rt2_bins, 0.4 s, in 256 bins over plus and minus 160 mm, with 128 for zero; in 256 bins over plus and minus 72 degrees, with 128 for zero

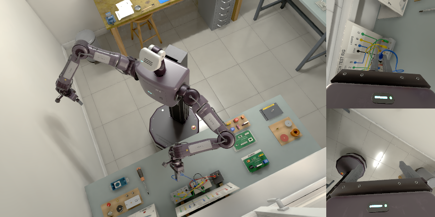R 403 -591 211, 0 0 -100, 0 -100 0, 110. L 478 360 163, 60 42 -68, -21 -73 -65, 11. Base. Camera 585 482 1729, -28 -28 -92, -54 84 -9

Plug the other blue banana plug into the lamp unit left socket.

0 128 128 128 128 128 128 0 132 132 128 119 120 142 255 128 128 128
